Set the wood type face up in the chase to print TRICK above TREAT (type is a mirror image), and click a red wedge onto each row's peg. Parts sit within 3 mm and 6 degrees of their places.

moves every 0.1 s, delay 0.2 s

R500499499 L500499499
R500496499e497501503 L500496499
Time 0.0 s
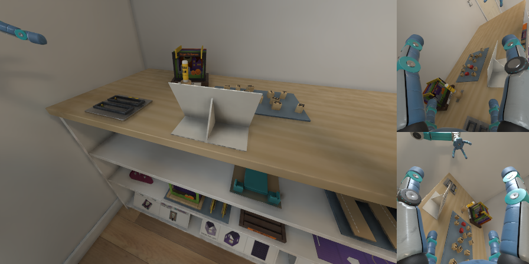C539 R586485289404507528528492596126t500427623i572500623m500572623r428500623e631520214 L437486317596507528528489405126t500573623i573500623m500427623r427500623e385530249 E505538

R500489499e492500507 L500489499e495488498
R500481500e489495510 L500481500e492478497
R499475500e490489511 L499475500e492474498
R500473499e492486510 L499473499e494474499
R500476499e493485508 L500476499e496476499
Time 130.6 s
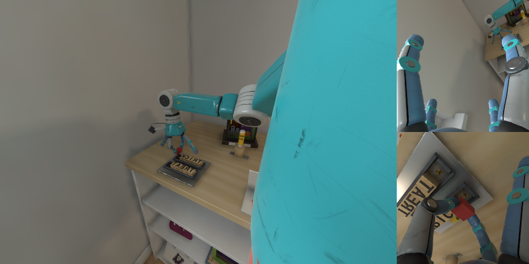C526 R477579375507600497545500589022t500483624i589500614m500518623r411500614e538523344 L393491207517507598598489484126t500573623i573500623m500427623r427500623e433531124 E441525

R501507500
R501507500
R501506500
R500503500
hold
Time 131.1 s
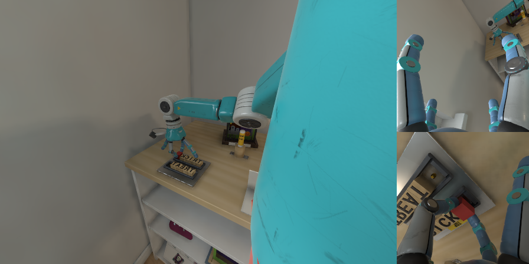C526 R477585375507600498545499589022t500483624i589500614m500518623r411500614e537525343 L393491207517507598598489484126t500573623i573500623m500427623r427500623e433531124 E441525

hold
hold
Rt500502499i501500499m500498499
Rt500499500i501500500m500499500
Rt500498500m500501500
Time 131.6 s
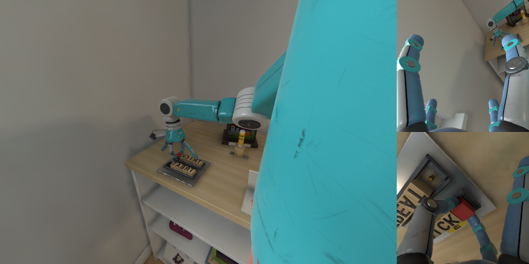C526 R477586375507600498545499589022t500483624i589500614m500518623r411500614e537525343 L393491207517507598598489484126t500573623i573500623m500427623r427500623e433531124 E441525

Rt500497500i501500499m500503500
Rt500496500m500504500
Rt500495500m500504500r499500499
Rt500497500i504500497r496500497
Ri506500496r494500496
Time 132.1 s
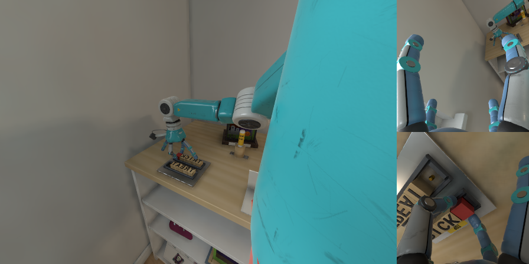C526 R477586375507600498545499589029t500479624i589500614m500522623r411500614e537525343 L393491207517507598598489484126t500573623i573500623m500427623r427500623e433531124 E441525

Ri506500495r494500496
Rr496500497
R501495500
R502488501i503500497r499500499
R504487504
R506491509
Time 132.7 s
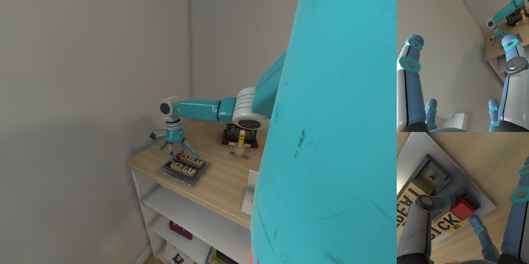C526 R477585375507600498545499589033t500476624i594500611m500524623r405500609e537525343 L393491207517507598598489484126t500573623i573500623m500427623r427500623e433531124 E441525

R507496511i502500498
R506500510r498500498
R504503506
R501506502
R500507500
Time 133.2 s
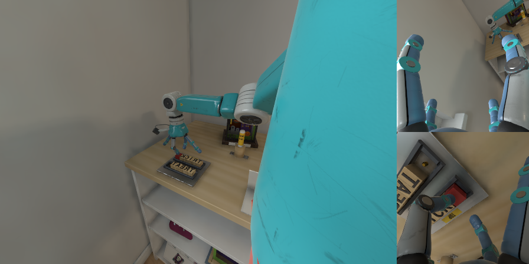C526 R480582379507600498545499589033t500476624i594500611m500524623r405500610e538522345 L393491207517507598598489484126t500573623i573500623m500427623r427500623e433531124 E441525

R501509500i502500498
R501510500
Rt500498501
R502504501500500499500i502500498e499504497
R502497502t500496502
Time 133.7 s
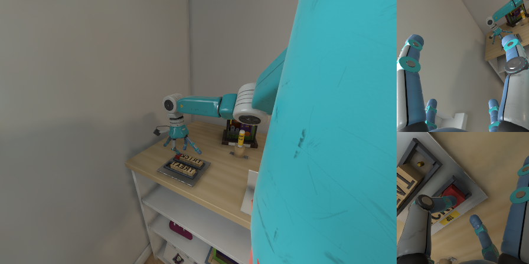C525 R479584380506600497545500590031t500479622i593500611m500524623r405500610e537523345 L393491207517507598598489484126t500573623i573500623m500427623r427500623e433531125 E441525

R499492498
R496492491i502500498
R494496487t500501500
R495502487i502500498
R497506492i502500498
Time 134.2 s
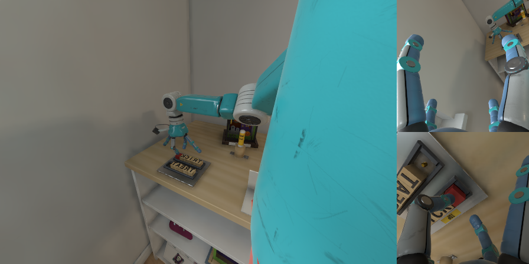C526 R479582378507600497545500590034t500476624i592500612m500524623r405500610e538523344 L393491207517507598598489484126t500573623i573500623m500427623r427500623e433531124 E441525

R498508496
R500507499i503500497
R500504500
R501502500i504500496
hold
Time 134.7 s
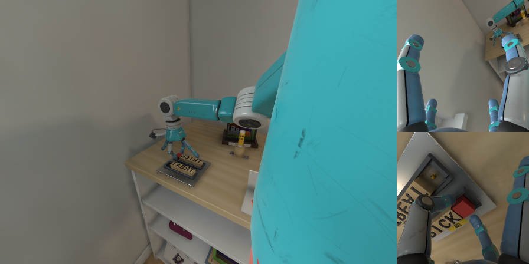C526 R477585375507600497545499590033t500477623i590500614m500524623r405500610e537525343 L393491207517507598598489484126t500573623i573500623m500427623r427500623e433531124 E441525

hold
hold
Rt500506500i507500494m500494500r499500499
hold
Rt500506500m500494500
Rt500506500m500494500
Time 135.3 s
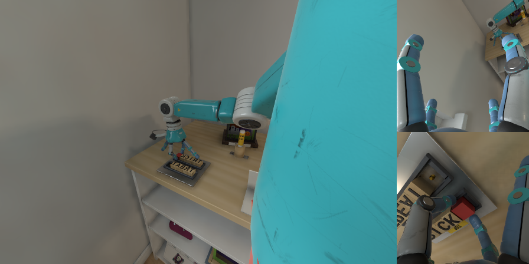C526 R477586375507600497545499590028t500480624i592500612m500521624r405500610e537525343 L393491207517507598598489484126t500573623i573500623m500427623r427500623e433531124 E441525

Rt500502499i502500498m500496498
Rt500503498i499500500m500494497r500500499
Ri499500501r501500501
R500497500i499500501m500495498r501500501
R500496499r501500500
R500495499
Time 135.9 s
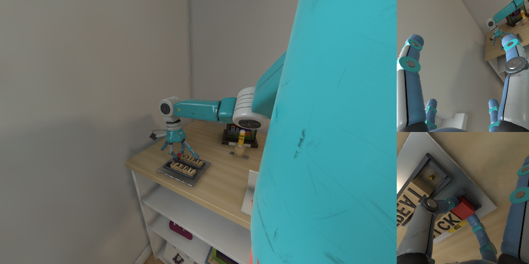C526 R477586375507600497545499590022t500482624i592500612m500518623r407500612e537525343 L393491207517507598598489484126t500573623i573500623m500427623r427500623e433531124 E441525

hold
Ri499500501r503500502
hold
hold
Rt500502499m500497499r499500500
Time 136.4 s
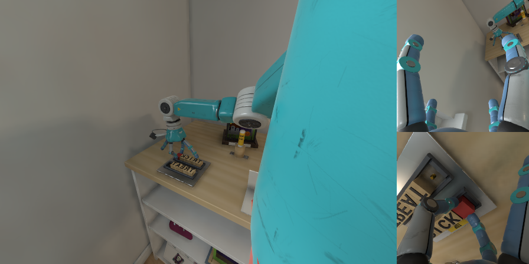C526 R477585374507600497545499590022t500483623i592500612m500519624r410500613e537525343 L393491207517507598598489484126t500573623i573500623m500427623r427500623e433531124 E441525

R501499499t500501500i501500499m500500501r498500498
Rt500498500m500502500
R501496499t500497500m500503499
R502485499t500495500i501500499m500504499
R505473499t500494500i503500498m500505500r498500499e508496504
R516465498i504500497m500504500r497500499
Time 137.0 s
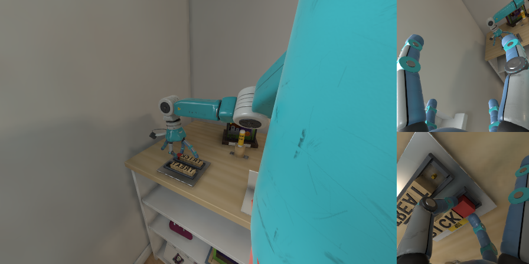C526 R477584374507600497545499590027t500480623i591500613m500521624r410500612e537524343 L393491207517507598598489484126t500573623i573500623m500427623r427500623e433531124 E441525

R527462496r497500498e534486511
R537462495i503500497r497500498e545477515
R543464494e551467515
R546467493i503500497r498500498e552464511
R548469492500501501500i502500498m500499500
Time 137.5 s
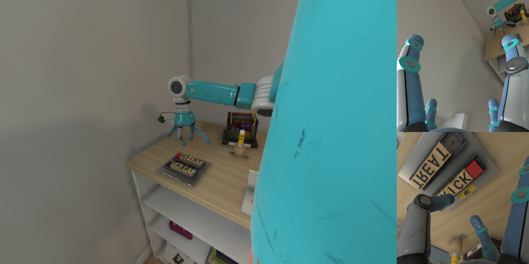C526 R490565373507600498544499590036t500475623i593500611m500525624r405500610e551518348 L393491207517507598598489484126t500573623i573500623m500427623r427500623e433531124 E441525

R550474492500503503500i502500498
R550479492501506505500e556479485
R543486493503510512500i502500498r498500498e557495472
R536491493506514518500i502500498r498500498e557507460
R534494494507516522500i502500498r498500498e556517447
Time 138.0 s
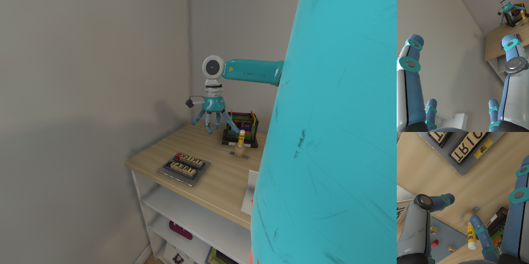C526 R516552369501600499550500587036t500475623i592500613m500525624r407500611e581502348 L393491207517507598598489484126t500573623i573500623m500427623r427500623e433531124 E441525

R536495494508517528500r498500498e553527429
R540497493509518532500r498500498e547534411
R543499492510519533500i504500497r498500498
R545502492509520532500r498500498
R549505492508521530500
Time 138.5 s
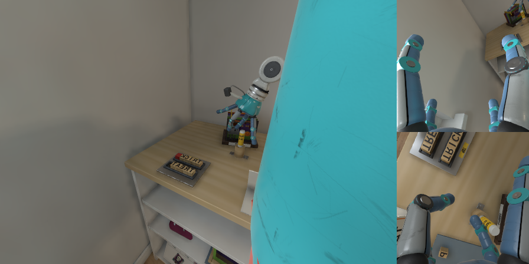C526 R534549367455587519570521569036t500475623i590500614m500524624r409500613e610513315 L393491207517507598598489484126t500573623i573500623m500427623r427500623e433531124 E441525

R552508491507523525500i503500497r496500497
R554512490502525516500i503500497
R553515490495525506500i503500497
R550518492487525496500r497500497e495498475
R546520493480525489500r497500497e495503493
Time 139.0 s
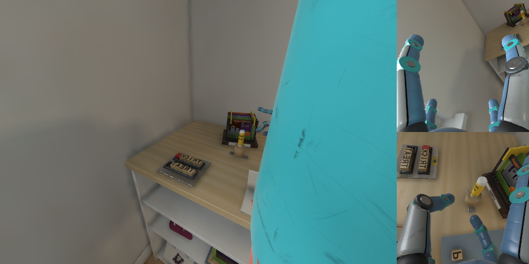C525 R561552363439560552579547539036t500475623i593500612m500524624r407500612e612523269 L393491207517507598598489484126t500573623i573500623m500427623r427500623e433531124 E441525

R540521495475524485500r497500497e502502510
R536521496473523483500e510496525
R534521497472522483500e512493535
R532521497473521485500e509494539
R528519498476520487500
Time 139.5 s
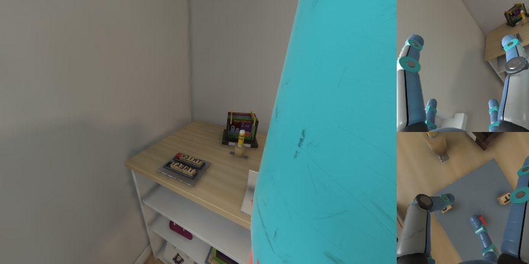C526 R585564360478589540594530484036t500475623i593500611m500524624r407500611e612522267 L393491207517507598598489484126t500573623i573500623m500427623r427500623e433531124 E441525

R523518498480517490500
R515517498486514494500
R509515499492510497500
R504508500497505499500
hold
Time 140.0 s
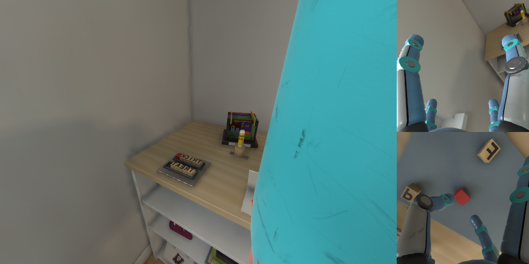C526 R598575358503600508586501448036t500475623i593500611m500524624r407500611e615521284 L393491207517507598598489484126t500573623i573500623m500427623r427500623e433531124 E441525

hold
R498506499
R497513499500499500500
R498516500
R499516501
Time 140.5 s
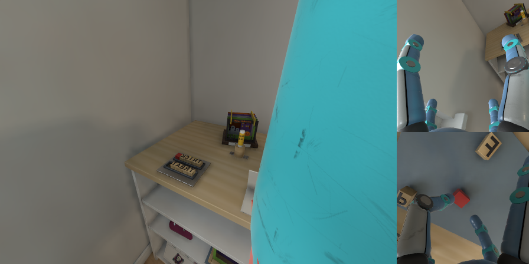C526 R598579358504600506584500446036t500475623i593500611m500524624r407500611e614522285 L393491207517507598598489484126t500573623i573500623m500427623r427500623e433531124 E441525

R499513500
R500509500e495506499
R500505499
R500501500
hold
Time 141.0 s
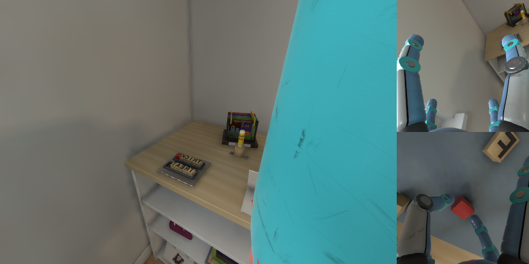C526 R598586358504600506585500447036t500475623i593500611m500524624r407500611e611525285 L393491207517507598598489484126t500573623i573500623m500427623r427500623e433531124 E441525

hold
Rt500506500m500494500
hold
Rt500506500m500494500
Rt500506499m500493499
Rt500506500m500493500
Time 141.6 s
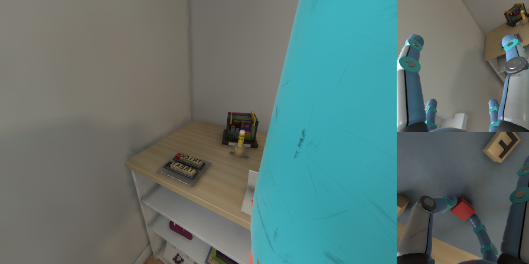C526 R598586358504600506585500447026t500480623i593500611m500520624r407500611e611525285 L393491207517507598598489484126t500573623i573500623m500427623r427500623e433531124 E441525

Rt500502499m500496498r497500498
Rt500503498i501500499m500494497r499500499
Ri500500499r501500500
R499493500i499500500r502500502
R498480499501501501500m500496498r505500504
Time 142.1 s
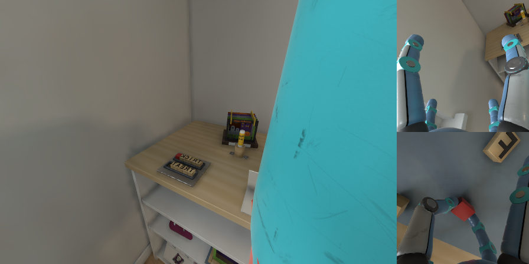C526 R598586358504600506585500447022t500482624i593500612m500517624r406500610e611525285 L393491207517507598598489484126t500573623i573500623m500427623r427500623e433531124 E441525

R495474499506506504500
R489476499514513510500i502500498r503500502
R484481498521518516500e484517458
R481485498524518521500m500495498r501500501e474522452
R479489499523516525500e469521454
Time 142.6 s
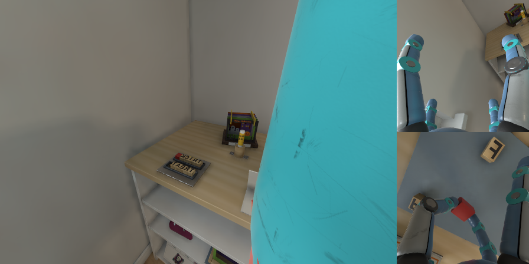C526 R594576358495598521576517438022t500482623i588500615m500518623r411500614e612525279 L393491207517507598598489484126t500573623i573500623m500427623r427500623e433531124 E441525

R478491500520514529500e467519461
R477493500516513531500r500500499
R475493500511512534500
R472492500503512534500
R468492501492512532500r500500501
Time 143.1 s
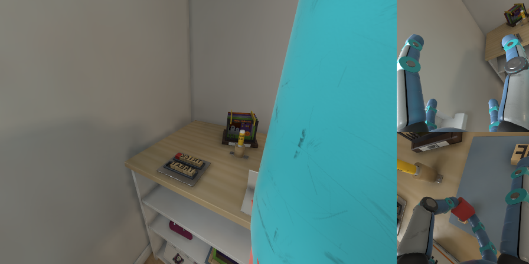C526 R581570358462572558534569436022t500482623i588500616m500518623r412500615e596535257 L393491207517507598598489484126t500573623i573500623m500427623r427500623e433531124 E441525

R466492502480512524500
R466492503471512512500
R469492503467512501500r499500499e509505536
R471493503466513492500e508505549
R474494503467514486500e505504559
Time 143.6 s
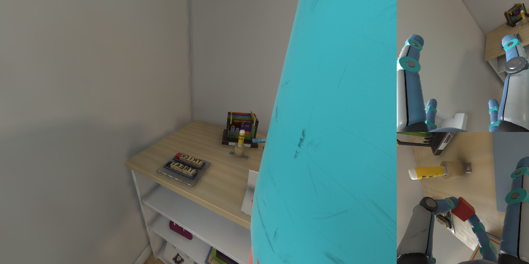C526 R564566359447570549489551415022t500482623i588500616m500518623r411500615e591540260 L393491207517507598598489484126t500573623i573500623m500427623r427500623e433531124 E441525

R476494503470516481500e505499567
R476494503473517478500e510487574
R475494503476518475500e510476581
R471495503481517477500e499474578
R463496503488515482500e486478567
